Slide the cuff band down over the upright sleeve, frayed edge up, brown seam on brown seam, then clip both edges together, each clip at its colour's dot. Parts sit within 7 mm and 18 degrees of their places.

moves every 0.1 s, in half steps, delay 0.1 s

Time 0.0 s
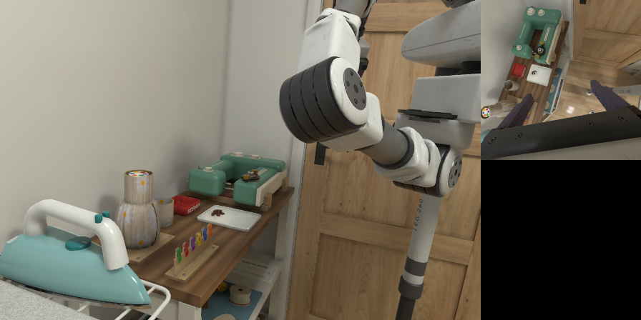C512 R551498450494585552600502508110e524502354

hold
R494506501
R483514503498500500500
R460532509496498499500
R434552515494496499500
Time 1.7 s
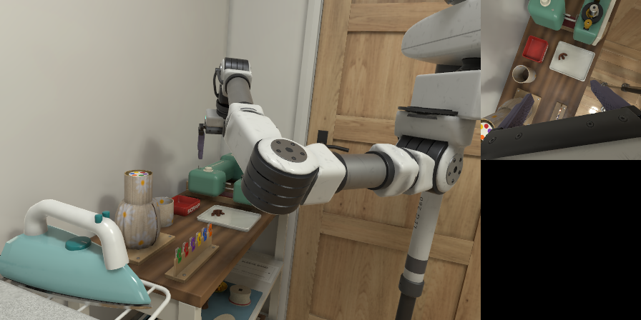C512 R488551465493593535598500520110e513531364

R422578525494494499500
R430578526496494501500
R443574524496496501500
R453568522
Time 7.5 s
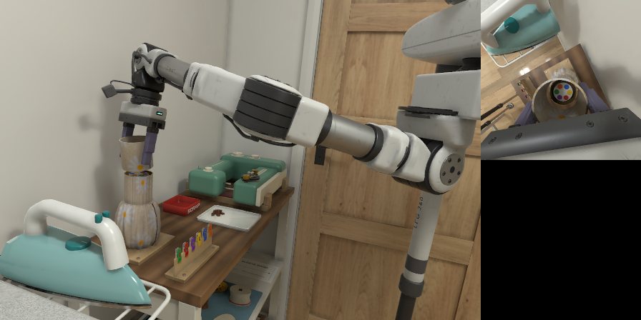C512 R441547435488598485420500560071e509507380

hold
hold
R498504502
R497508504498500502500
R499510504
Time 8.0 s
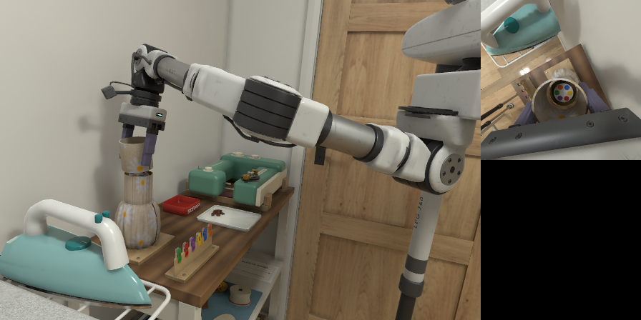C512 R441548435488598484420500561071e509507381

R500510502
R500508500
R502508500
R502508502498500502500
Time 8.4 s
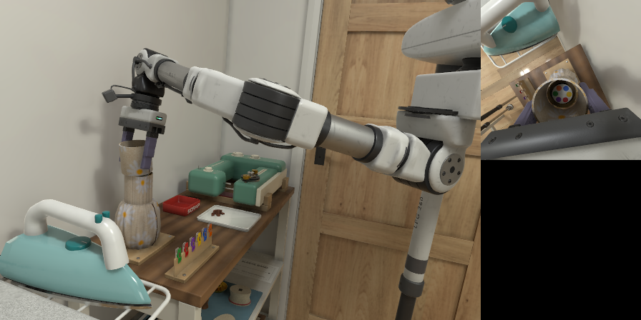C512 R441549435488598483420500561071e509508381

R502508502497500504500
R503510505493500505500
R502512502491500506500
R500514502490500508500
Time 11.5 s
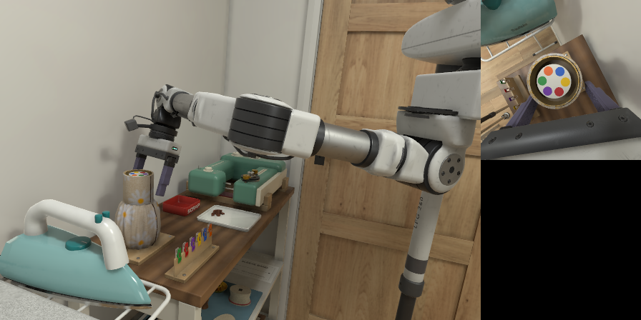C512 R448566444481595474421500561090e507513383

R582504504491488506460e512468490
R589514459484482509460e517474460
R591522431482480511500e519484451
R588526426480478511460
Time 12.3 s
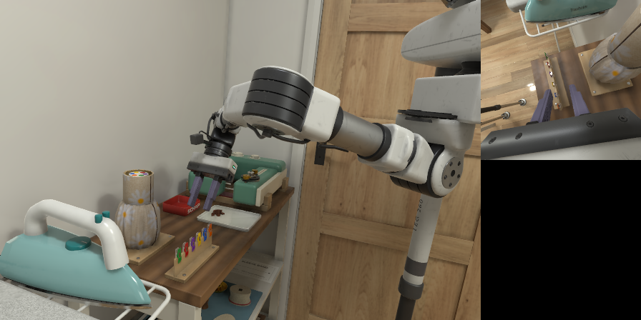C512 R481574433477585452409499542026e513503375

R503544496
R500526498498496500500
hold
R500504500
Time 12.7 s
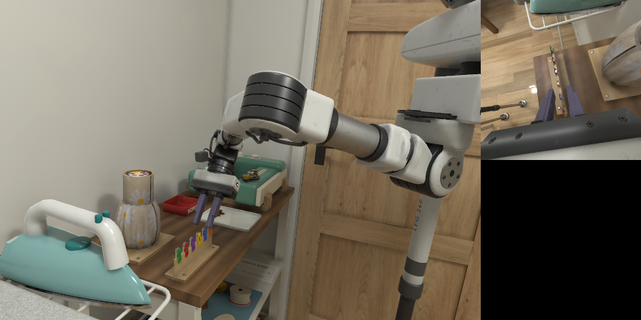C512 R483583431478582447408500538023e511506378

hold
R500500500
R500500500500500500492
R500506500
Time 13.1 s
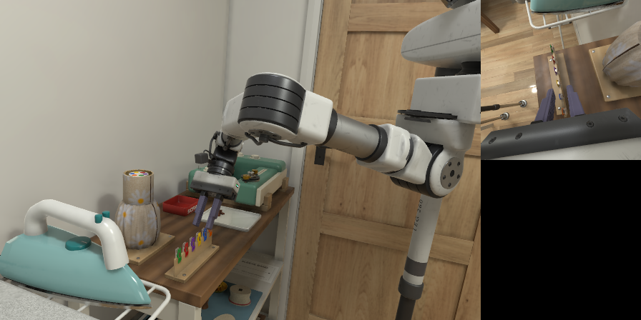C512 R483583431478582447407500538023e511506378

R500512498
R500512498
R500508500
R500504500
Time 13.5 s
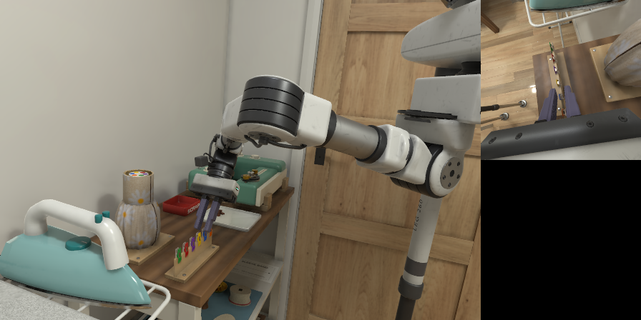C512 R483585431478582447407500538015e511507378

R500502500
R500502500500500500494
hold
R500500500
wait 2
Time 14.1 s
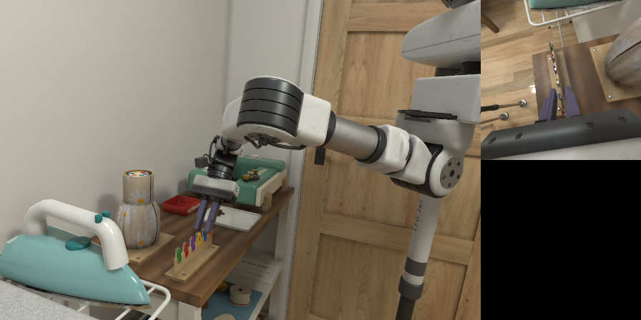C512 R483586431478582447407500538015e510508378

R500500500500500500497
hold
R498500500500500500497
hold
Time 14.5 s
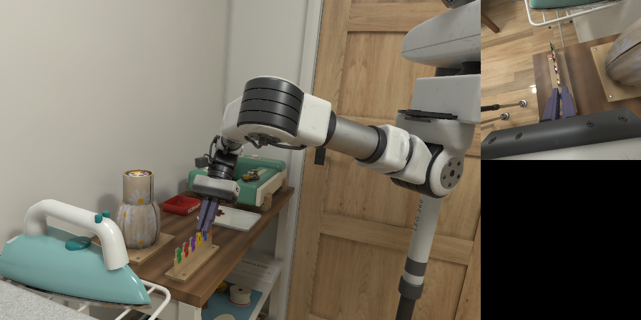C512 R483586431479582447407501538005e511508378

hold
hold
hold
R500492500502502502504
R498482502
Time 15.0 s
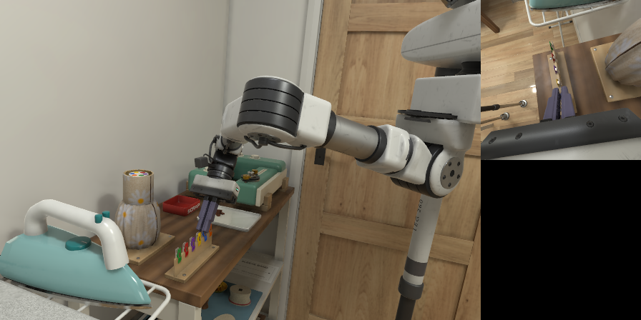C512 R483585431479582447408501538004e511508378

R494464501500512500500
R487450502498524500500
R477444504500546500500
R466446506500564500500
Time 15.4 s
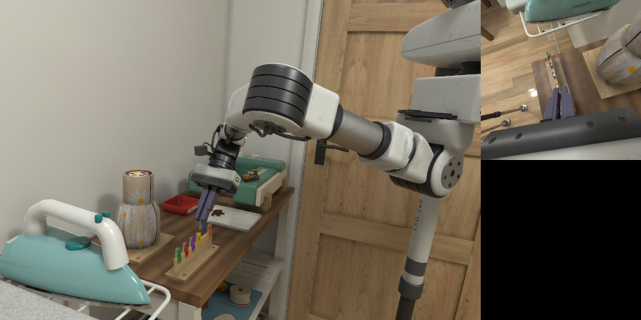C512 R480576431469582453417500555004e514501374

R462446506498574500500e531490438
R462444508498578500500e534508425
R462444508500578500500e535530417
R462442508500578500500e541528420
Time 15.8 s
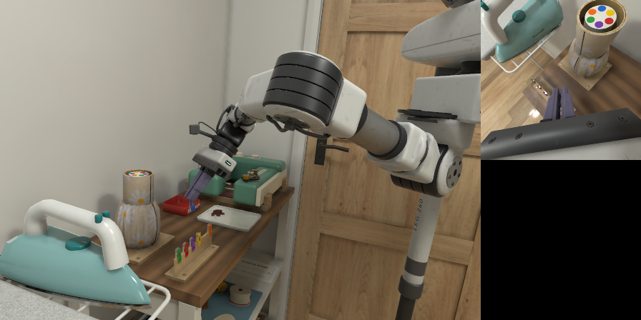C512 R473565433450582473452500588004e519499364

R462442508500580500500e546522425
R462442508500580500500
R462446508500578500500
R460452509500580500500
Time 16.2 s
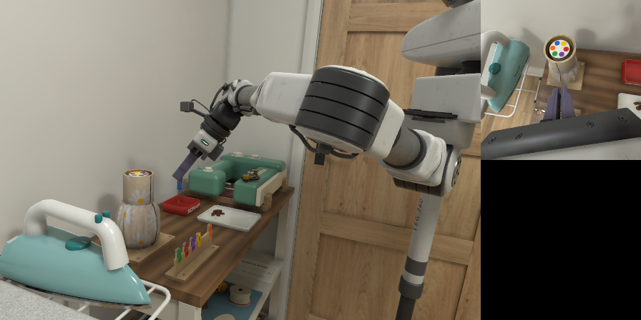C512 R465553434444583505508500600004e528504348

R454458510500580500500
R450464509500580502500
R441472510500580502500
R435482509498580500500
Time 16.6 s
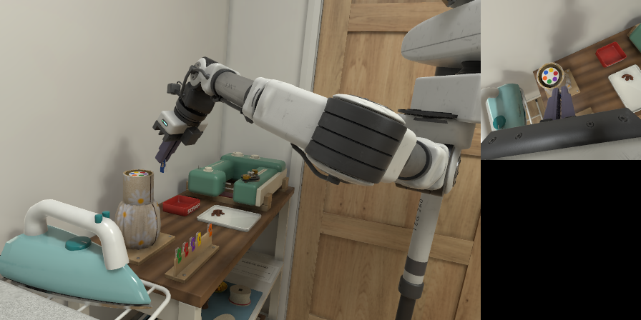C512 R455544436456582536562500578004e531512342

R429492510498578500500
R427498511500576502500
R433504509500568502500
R444510506500556502500
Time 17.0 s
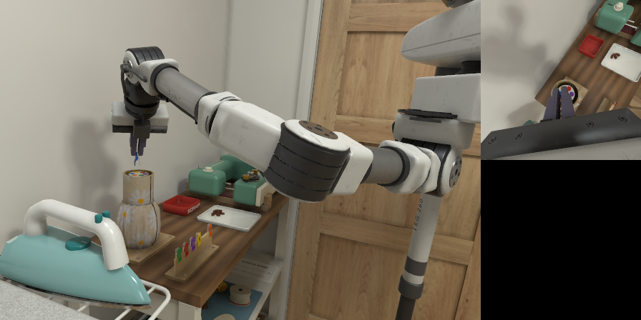C512 R439543439485582555596499527004e517522358

R467516502500532502500
R488518500
hold
R500502498
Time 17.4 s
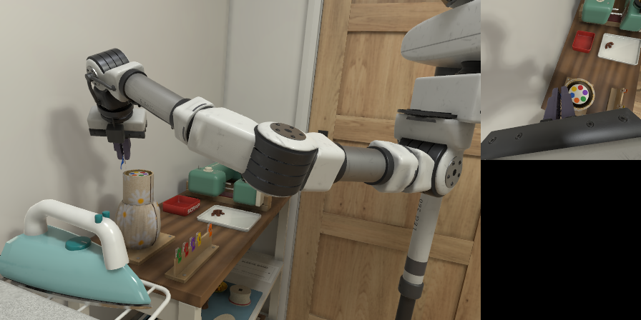C512 R434545439493582556599500513004e513524364

hold
hold
R500504500
R500508500
R500510500
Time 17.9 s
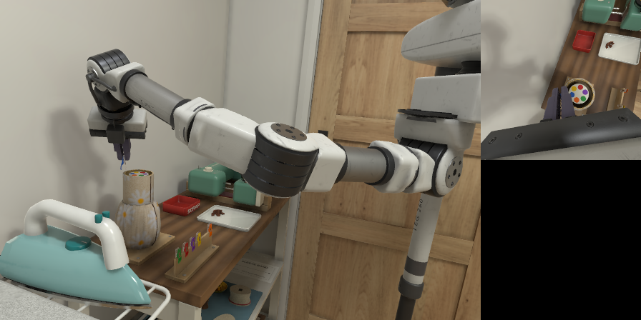C512 R434546439492582556599500513004e514524364

R500510500
R500512500
R500512500
R500508500
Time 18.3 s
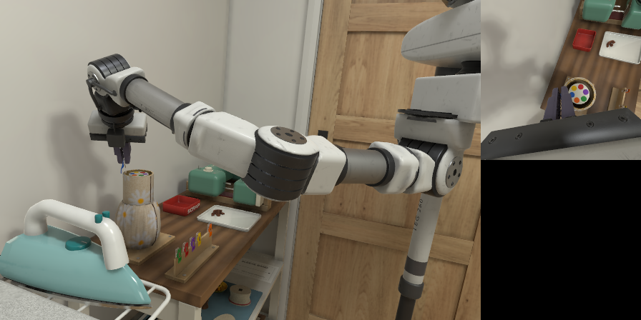C512 R434548439492582556599500513004e514525363

hold
hold
R502506500
R502510500
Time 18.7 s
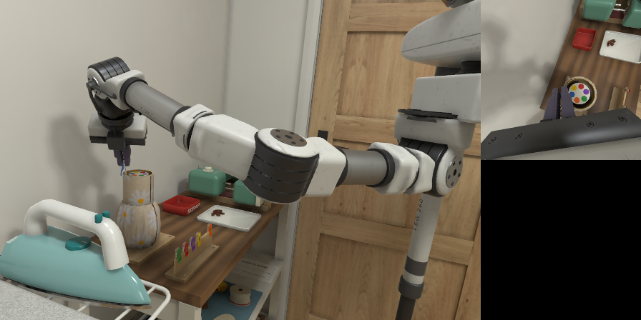C512 R434549439492582556599500513004e514526363

R502510500
R500506500500502500512
hold
hold
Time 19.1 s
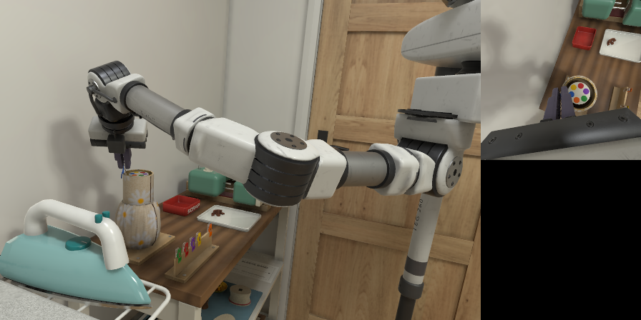C512 R435551439493582556599500513004e514527363

hold
R500500500
hold
R500498500
R500490500
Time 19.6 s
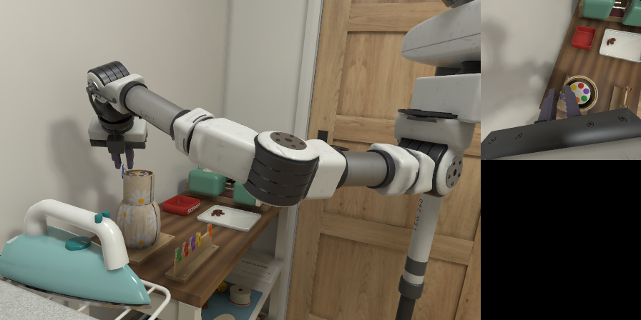C512 R435551439493582556599500513016e514527363

R504480499500500500512
R525472494498504500500
R553472487496510499500
R583484480494516501500
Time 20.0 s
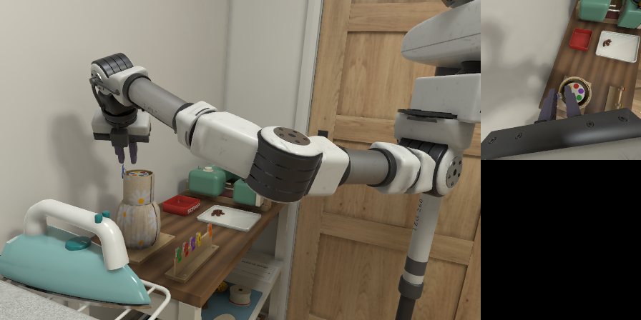C512 R438546438494583556599500511016e515525362

R604504476494522499500
R608532474492528499500e538532444
R602558475490530498500
R587580479490530500500
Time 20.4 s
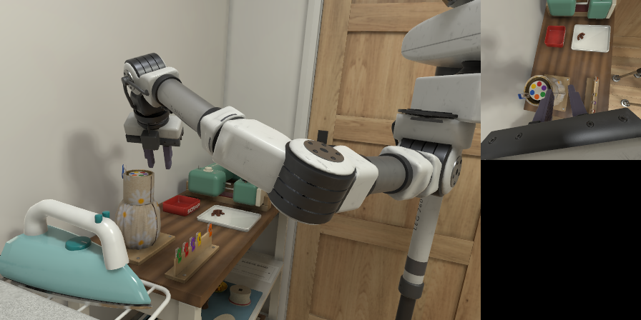C512 R460549433503586551600501494028e522527350

R574596481490530500500
R566602483490532500500
R562600484490530500500
R551588487492524501500
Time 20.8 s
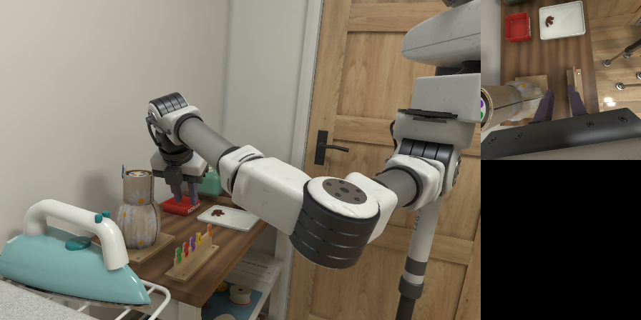C512 R475569429513589543596500472028e529537343

R538570491496516501500
R519546493498510502500
R507528497
hold
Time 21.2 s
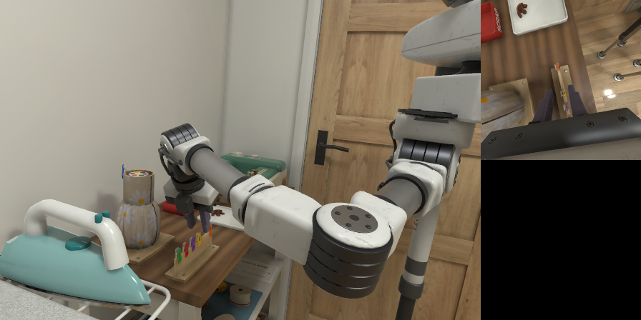C512 R482582428516591539592500461028e533545340

hold
R500500500
hold
R500502500500500500493
R500508502
R499514504
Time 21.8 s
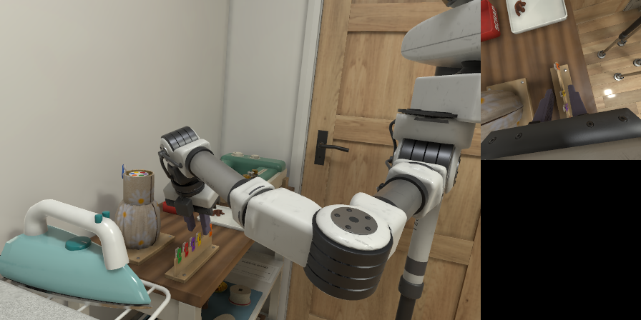C512 R482583428516591539592500461028e533546340

R499512504
R500508502500498500493
hold
R500502500500500500494
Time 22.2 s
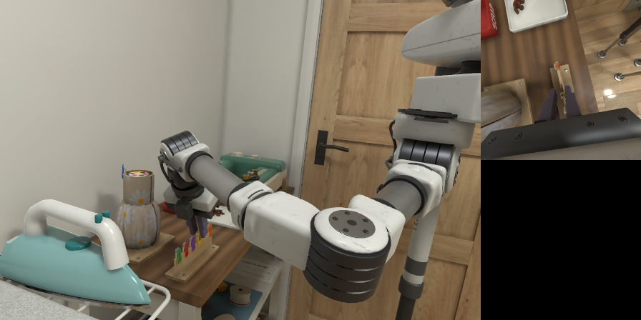C512 R482586428516591539592500462016e533547340

hold
R500500500500500500497
hold
R498500500500500500497
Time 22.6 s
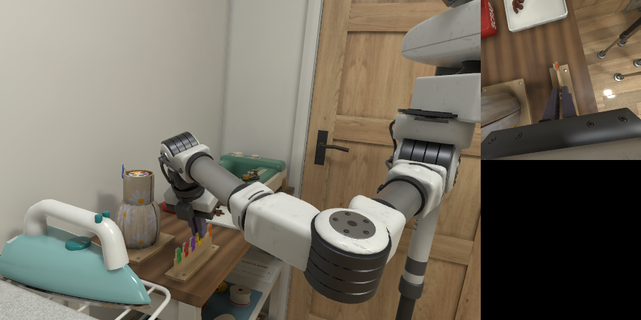C512 R482586428516591539592500462007e533547340

hold
R498498500
R498492502
R498482502500498500500
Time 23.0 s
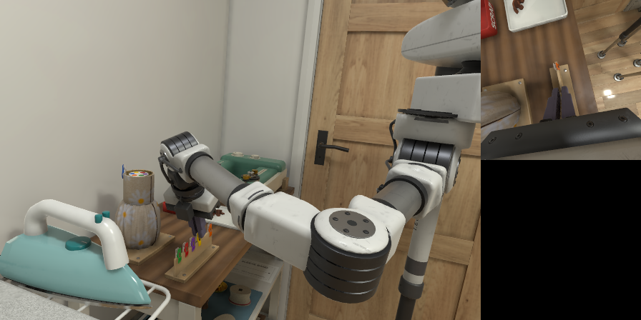C512 R482586428517591539592500462005e533546340

R493466503500488500504
R489452504500476500500
R480444509500454502500
R471444513502436500500
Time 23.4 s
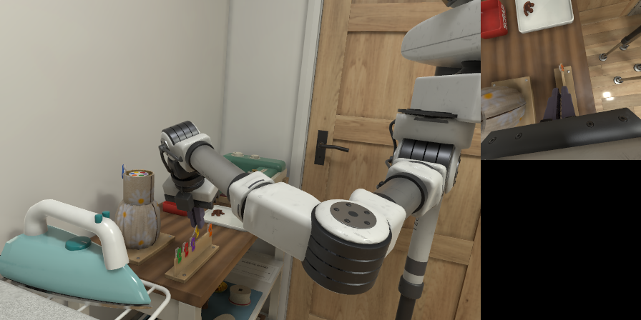C512 R481579429513591540595500470004e532543340

R465444514502426500500
R463444512500422500500
R465444512500422500500
R463444512502422502500e490442510
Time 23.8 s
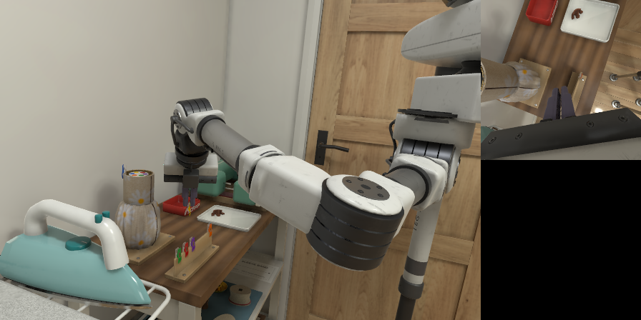C512 R473566432488591540596500529004e533530339

R463442512502422502500e487438516
R466444510502420500500e481432527
R466446510500420500500e478430535
R462448509500420500500
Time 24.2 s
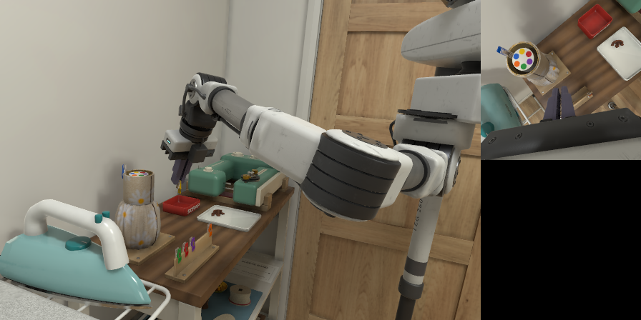C512 R466555434470591529570500572004e530520342

R457454513502422500500
R453462514502422500500
R446472517500420500500
R442478520500420500500
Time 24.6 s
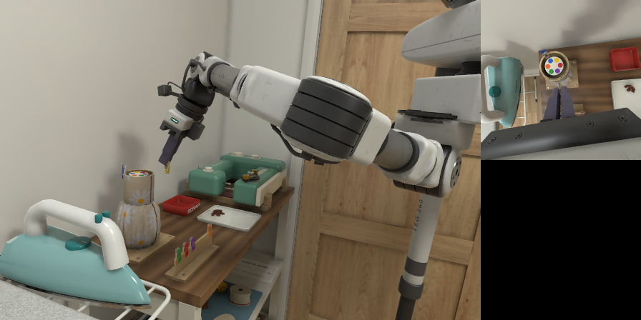C512 R456545436458591505512500599004e522503358

R437488523500422502500
R433496525500424502500
R439504522500432502500
R450510518502446502500
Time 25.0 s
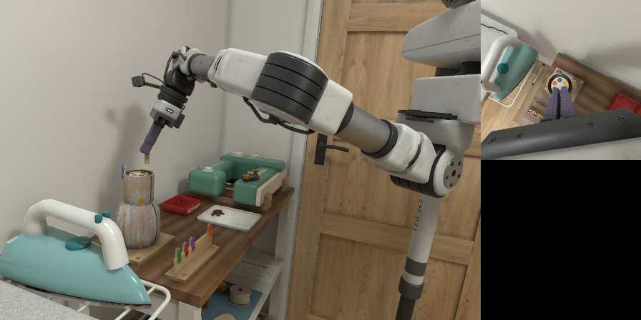C512 R443542441461591484462501592004e515499375

R472516511502468500500
R489518502
R498512500
hold
